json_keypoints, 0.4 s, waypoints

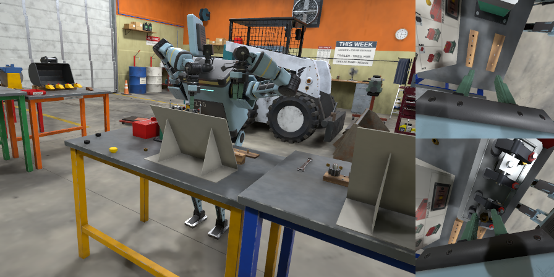R 390 81 1009, -1 1 -100, -80 -60 0, 29. L 382 359 1098, 0 1 -100, -100 0 0, 46. Base. Camera 1658 1011 1269, -81 -52 -27, -55 83 6
{"right": {"points": [390.6, 80.5, 1128.7, 409.3, 95.8, 1008.6, 370.0, 66.5, 1008.8]}, "left": {"points": [381.8, 358.6, 1217.5, 348.8, 359.4, 1097.6, 414.4, 359.6, 1097.5]}, "base": [0.0, 0.0, 0.000]}

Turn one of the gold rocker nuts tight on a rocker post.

{"right": {"points": [388.8, 82.1, 1129.1, 400.7, 103.5, 1009.1, 376.1, 61.1, 1009.1]}, "left": {"points": [381.5, 358.7, 1217.4, 348.5, 359.5, 1097.5, 414.1, 359.7, 1097.4]}, "base": [0.0, 0.2, 0.000]}
